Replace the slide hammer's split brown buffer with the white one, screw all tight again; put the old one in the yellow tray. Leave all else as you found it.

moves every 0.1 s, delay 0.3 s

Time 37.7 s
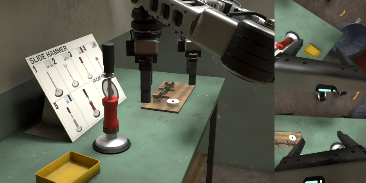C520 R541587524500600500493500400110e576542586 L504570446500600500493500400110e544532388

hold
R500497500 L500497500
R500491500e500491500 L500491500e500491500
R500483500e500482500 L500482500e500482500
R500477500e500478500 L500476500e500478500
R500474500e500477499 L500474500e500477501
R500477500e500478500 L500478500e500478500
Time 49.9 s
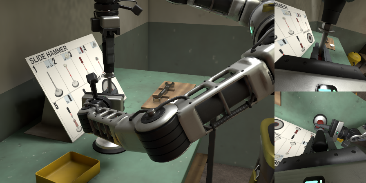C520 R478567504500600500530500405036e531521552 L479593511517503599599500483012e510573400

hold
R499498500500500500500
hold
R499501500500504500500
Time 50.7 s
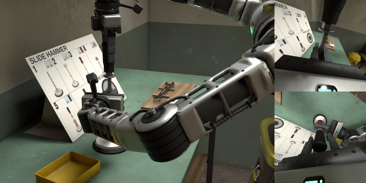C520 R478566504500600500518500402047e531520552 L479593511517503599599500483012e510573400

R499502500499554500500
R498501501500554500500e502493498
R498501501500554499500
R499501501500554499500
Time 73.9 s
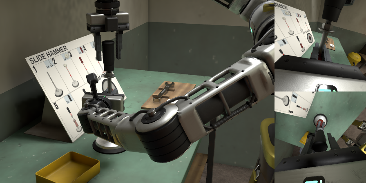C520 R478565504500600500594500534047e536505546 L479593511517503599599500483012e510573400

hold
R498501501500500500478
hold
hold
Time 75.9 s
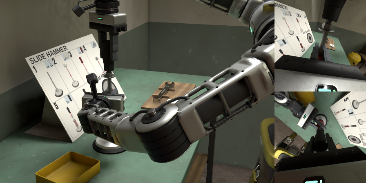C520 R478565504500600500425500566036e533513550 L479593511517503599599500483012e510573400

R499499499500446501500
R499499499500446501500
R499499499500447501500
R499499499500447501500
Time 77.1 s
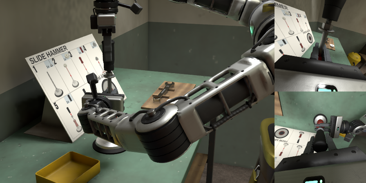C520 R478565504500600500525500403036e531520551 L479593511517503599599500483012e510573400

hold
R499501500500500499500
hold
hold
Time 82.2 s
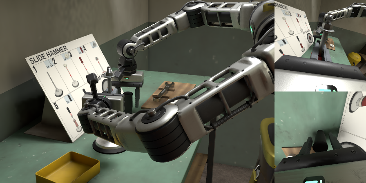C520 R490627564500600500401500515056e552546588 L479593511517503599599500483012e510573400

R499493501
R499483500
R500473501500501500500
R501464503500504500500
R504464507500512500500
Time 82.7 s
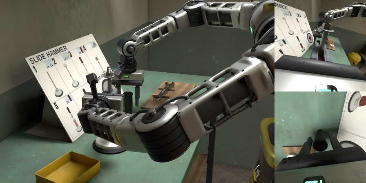C520 R490625564500600500401500515056e553545588 L479593511517503599599500483012e510573400

R507471512500523500500
R511483517500533499500
R515494521500542499500
R517500524500547500500e522495512
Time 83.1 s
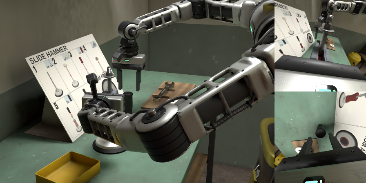C520 R492609566499600500404499528056e556539591 L479593511517502599599500483012e510573400

R518502526500549500500
R518502526499549500500
R518502525499549500500
R517502525500549499500
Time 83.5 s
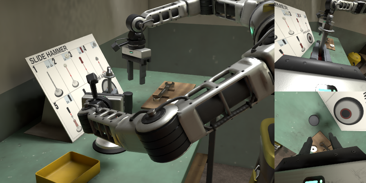C520 R500606577500600500449499586056e567536597 L479593511517502599599500483012e510574400

R517502525500550499500
R518502525500550500500e522500507
R518502525500549500500e522499506
R517502525500549499500e521501505
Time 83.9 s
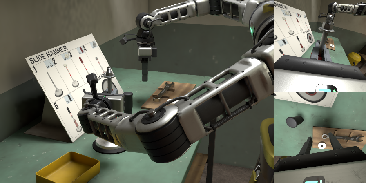C520 R507607587500600500513500599056e575537601 L479593511517502599599500483012e510573400

R517503525500549499500e520503504
R518502526500549500500e519500503
R518502526500549500500e519501503
R517502524500547499500
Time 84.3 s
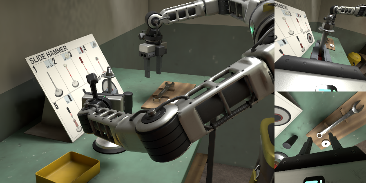C520 R517607599500600500583500555056e587537604 L479593512517502599599500483012e510573400

R515502522500543499500
R511501517500534500500
R507501512500523500500
R504501507500513500500
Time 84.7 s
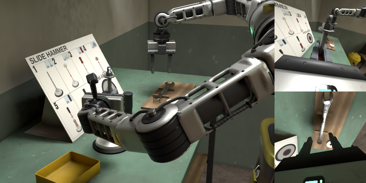C520 R525608610500600500599500487056e595538605 L479593512517502599599500483012e510573400

hold
hold
hold
hold
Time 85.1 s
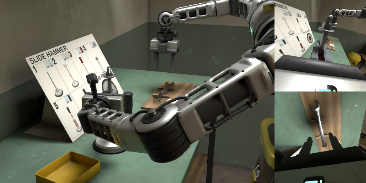C520 R527608613500600500593500464056e597539605 L479593512517502599599500483012e510573400

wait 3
R499510500500500500489
R499521500
R499534500
R499543499
R499542499
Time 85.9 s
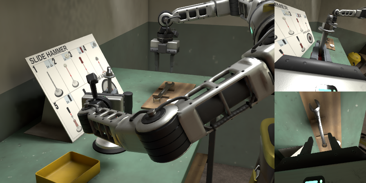C520 R527609613499600500594501465045e597539605 L479593512517502599599500483012e510573400

R499534500
R499522500
R499511500
hold
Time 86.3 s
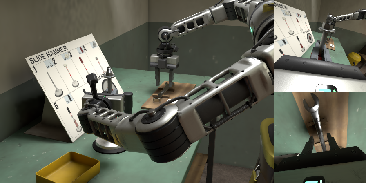C520 R527626613500600500594500465045e592542604 L479593512517502599599500483012e510573400

hold
hold
hold
R499501500500500499464
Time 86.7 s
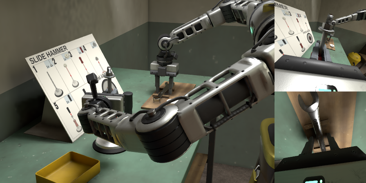C520 R527632613499600500594500465045e590544604 L479593512517502599599500483012e510573400

hold
hold
hold
R500500501
R500497501
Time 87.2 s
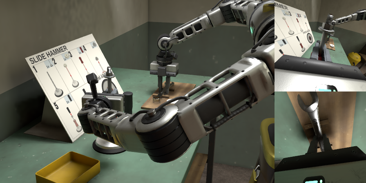C520 R527632613500600500594500465019e590544604 L479593512517502599599500483012e510573400

R499490500
R498478499500499500500
R498467496500497500500e511490502
R497462486500490500500e511490501
R497462475500481500500e508491501 Le501503501
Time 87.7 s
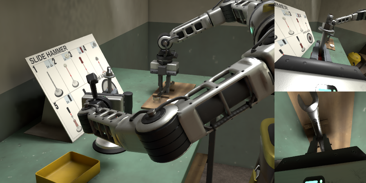C520 R527629612500600500594500465019e592543604 L479593512517502599599500483012e510573400

R495467462500471499500 L500513500
R493472452500463499500 L500514500
R492476446499459499500 L500516500
R492477444499458500500 L500517500
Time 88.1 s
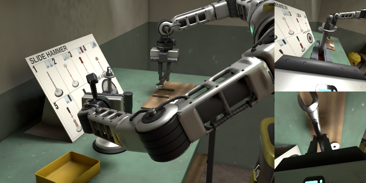C520 R526614606499600500598501480019e596539605 L479593512517502599599500483012e510573400

R492478443499457500500e480489497 L500519500
R492478443500457499500e473486495
R492477444500457499500e468486492
R492477444499457500500e466486489
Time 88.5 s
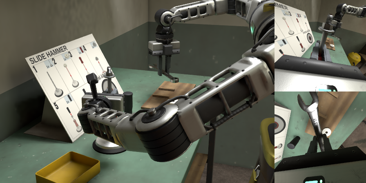C520 R524602583500600500592500540019e592537604 L479593512517502599599500483012e510573400

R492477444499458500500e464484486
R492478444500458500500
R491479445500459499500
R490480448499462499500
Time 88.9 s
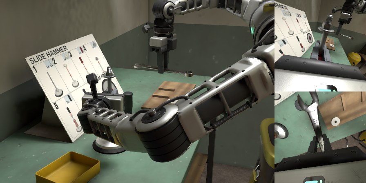C520 R521592558500600500547500588019e578530601 L479593512517502599599500483012e510573400

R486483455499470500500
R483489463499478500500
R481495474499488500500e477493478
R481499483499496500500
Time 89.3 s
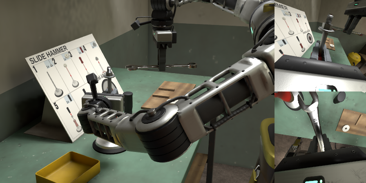C520 R518582533500600501486499599019e560524591 L479593512517502599599500483012e510573400

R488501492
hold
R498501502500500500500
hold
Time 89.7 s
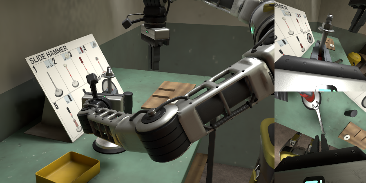C520 R511578520500600500465500594008e549521581 L479593512517502599599501483012e510573400

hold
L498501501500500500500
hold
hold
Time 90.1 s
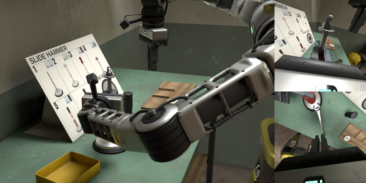C520 R510578520500600500465500594008e549521581 L479593512517502599599501483012e510573400

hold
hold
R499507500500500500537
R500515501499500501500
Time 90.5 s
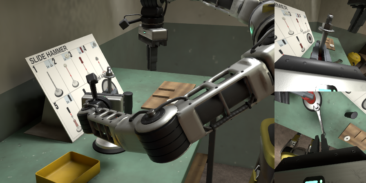C520 R510578520500600500465500594008e549521581 L479593512517502599599500483012e510573400

R500526502499499502500
R500536503499499503500
R500546503498499504500
R500550503498499505500
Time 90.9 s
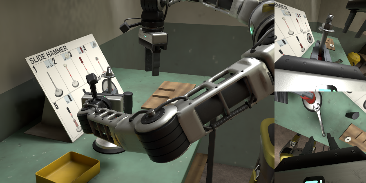C520 R510584520498600499464500593045e549524582 L479593512517502598599500483012e510573400

R500547503498499505500
R500540502498499504500e501517503
R500528502499499503500
R499517501
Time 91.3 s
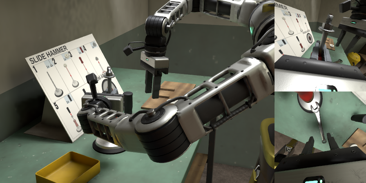C520 R510603521493600497463500593045e549532584 L479593512517502598599500483012e510573400

R500509501
hold
hold
hold
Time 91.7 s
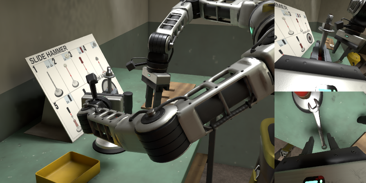C520 R510614522489599496462500593045e549538585 L479593512517502598599500483012e510573400

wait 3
R498508500
R497516500
R497526500500501500500
R497533499
R497532499500501500500
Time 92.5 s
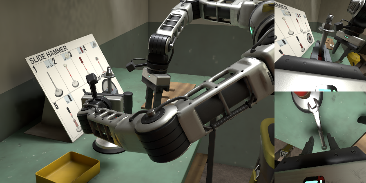C520 R510616522489599496462500593045e548540584 L479593512517502598599500483012e510573400

R497526500
R498517500
R499508499
R499503500
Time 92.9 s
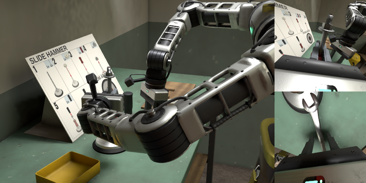C520 R509629522489599496464500593045e546547582 L479593512517502598599500483012e510573400

hold
hold
hold
hold
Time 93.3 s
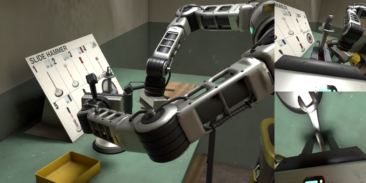C520 R508632522489599496464500593045e546549581 L479593512517502598599500483012e510573400

hold
R500499500
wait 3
R500501501500500500465
hold
hold
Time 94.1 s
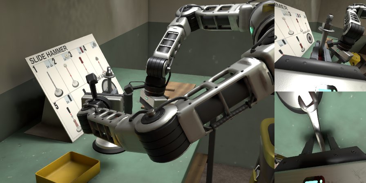C520 R508632522489599496464500593045e546548582 L479593512517502598599500483012e510573400

R500500500
hold
hold
R500499500
R501498501
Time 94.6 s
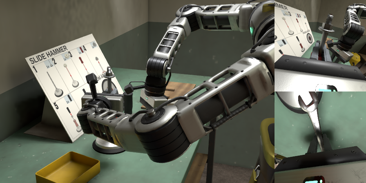C520 R508632522489599496464500593019e546548582 L479593512517502598599500483012e510573400

R505494503500500499500
R511490505
R515483506500500498500
R517473507501500497500e509481510
R516461507502500496500e509475509 Le500501501
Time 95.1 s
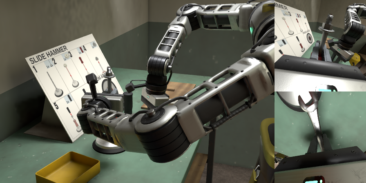C520 R510630523490599496464500593019e547548583 L479593512517502598598500483012e510573400

R511451505502501496500e508472506
R505443503501501496500e507470503
R502439502501500496500e508470503
R499440500501500497500e506471500
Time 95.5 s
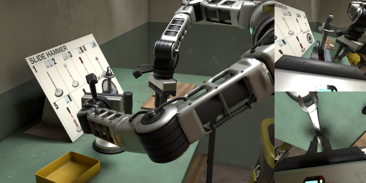C520 R517616525494600498464500593019e551540587 L479593512517502598598500483012e510574400

R496444498501500497500
R492454495
R488467492
R488480491
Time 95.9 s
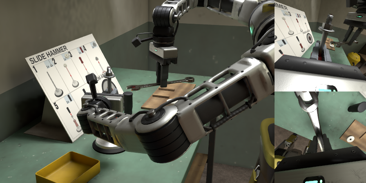C520 R518590526499600500465500594019e555527588 L479593512517502598598500483012e510574400

R490491493
R493498496
hold
R499500500
